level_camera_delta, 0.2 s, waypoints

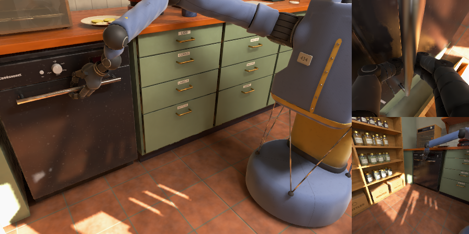R -446 496 1034, -75 62 24, 39 70 -60, 0, tips 0 -16 176, 15 -2 173, -15 12 178. Camera 1171, 0 52 85, 100 -1 0

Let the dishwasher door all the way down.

R517504475502498504501t500521490i500495497m500483492
